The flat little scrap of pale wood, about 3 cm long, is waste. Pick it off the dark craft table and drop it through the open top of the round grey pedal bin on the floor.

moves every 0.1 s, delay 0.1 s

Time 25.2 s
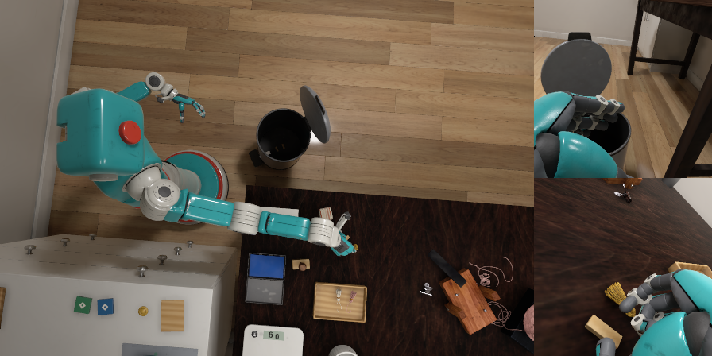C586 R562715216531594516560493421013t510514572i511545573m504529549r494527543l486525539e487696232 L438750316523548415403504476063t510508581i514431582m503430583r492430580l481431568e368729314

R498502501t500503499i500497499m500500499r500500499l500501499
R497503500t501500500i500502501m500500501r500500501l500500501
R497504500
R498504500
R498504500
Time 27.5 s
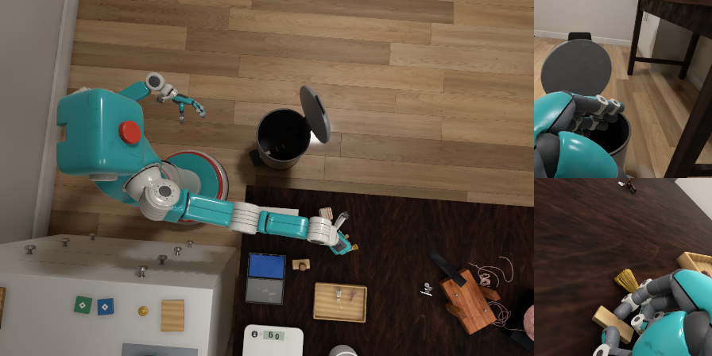C586 R561720216531594516560494420003t511521572i512538574m504529549r493527544l486526539e487698232 L438750316523548415403504476063t510508581i514431582m503430583r492430580l481431568e368729314

R498499501r500500498l501500498
R498496501t500504499i500496498m500500498
R498492500i500497500m500500498r500500498l500500498
R498487500
R498485500
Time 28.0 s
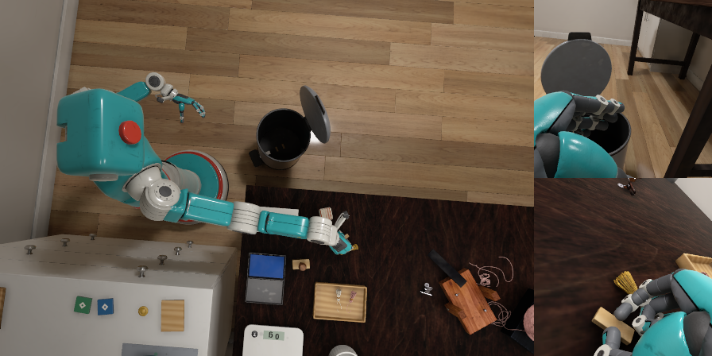C586 R561719216531594516560493420002t511521572i512537573m504529546r494527541l486526537e487698232 L438750316523548415403504476063t510508581i514431582m503430583r492430580l481431568e368729314

R498484500
R497485500
R497490500i501496498r500501499l500501500
R498496500
hold
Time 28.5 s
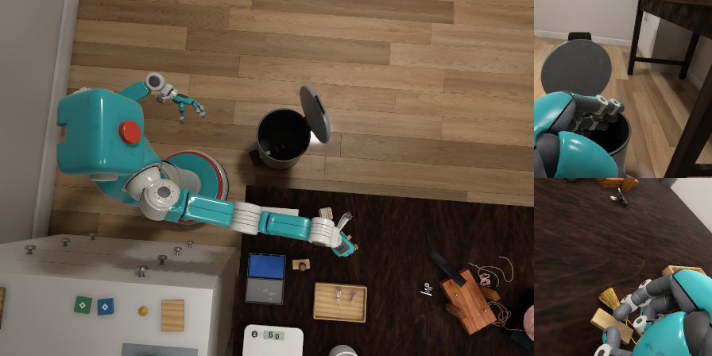C586 R561712216531594515560493420002t511521572i512537574m504529546r494527540l486526537e488695232 L438750316523548415403504476063t510508581i514431582m503430583r492430580l481431568e368729314

hold
R499498507502500499500
R500496516504499498500
R501495530506499498500
R502494542508499498500
